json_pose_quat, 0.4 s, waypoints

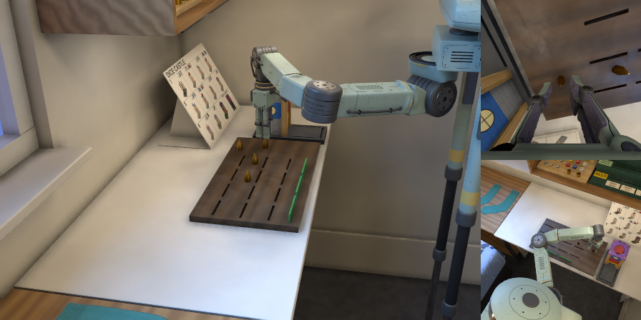R 712 -81 81, 0 0 -100, 28 96 0, 32. Base. Camera 410 1566 770, 21 -88 -43, -98 -22 -3
{"arm": {"position": [0.712, -0.081, 0.081], "rotation": [0.001, -0.139, -0.990, 0.001], "gripper": 0.032}, "base": [0.000, 0.000, 0.000]}

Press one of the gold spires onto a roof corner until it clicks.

{"arm": {"position": [0.713, -0.081, 0.067], "rotation": [0.000, -0.138, -0.990, 0.001]}}
